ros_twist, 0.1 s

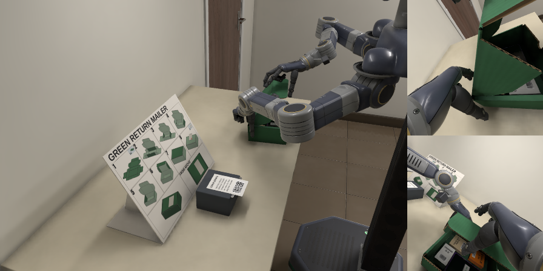R 409 39 209, 26 38 -89, 83 39 41, 94, tips 16 -7 125, 23 103 125, 6 102 126, -10 41 69, -21 39 60. L 499 120 55, -6 -15 -99, -62 78 -8, 92, tips 15 8 124, 29 -96 126, 6 -102 126, -10 -40 66, -22 -39 60. Base. Camera 102 1274 742, 40 -76 -51, -89 -46 -2

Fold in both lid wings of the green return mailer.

right_twist: {linear: {x: 0.042, y: 0.008, z: 0.109}, angular: {x: -0.01, y: 0.00, z: 0.04}}
right_gripper: {position: 0.087}
right_thumb: {thumb_x: 0.000, thumb_y: 0.000, thumb_z: 0.000}
right_index: {index_x: -0.003, index_y: -0.011, index_z: 0.003}
right_middle: {middle_x: 0.000, middle_y: -0.036, middle_z: 0.003}
right_ring: {ring_x: 0.000, ring_y: 0.000, ring_z: 0.000}
right_little: {little_x: 0.000, little_y: 0.000, little_z: 0.000}
left_twist: {linear: {x: 0.000, y: 0.000, z: 0.000}, angular: {x: 0.00, y: 0.00, z: 0.00}}
left_gripper: {position: 0.093}
left_thumb: {thumb_x: 0.000, thumb_y: 0.000, thumb_z: 0.000}
left_index: {index_x: -0.006, index_y: -0.010, index_z: -0.005}
left_middle: {middle_x: 0.000, middle_y: 0.000, middle_z: 0.000}
left_ring: {ring_x: 0.000, ring_y: 0.000, ring_z: 0.000}
left_little: {little_x: 0.000, little_y: 0.000, little_z: 0.000}
cmd_vel: {linear: {x: 0.000, y: 0.000}, angular: {z: 0.00}}
